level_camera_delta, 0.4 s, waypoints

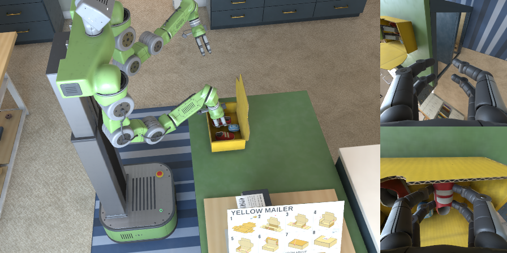R 82 1519 1264, 26 95 17, -13 -14 98, 32, tips 19 -24 146, 18 24 147, -18 22 146, -18 -21 146. L 17 1385 1641, 32 82 -48, -11 53 84, 33, tips 18 24 146, 18 -24 147, -18 -24 146, -18 24 146. Base. Camera 2350, -4 78 63, 100 5 0

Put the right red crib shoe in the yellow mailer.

R500500500500500500508t500494500i500506500m500506500r500494500 L500500500500500500499i500499500m500500500r500500500
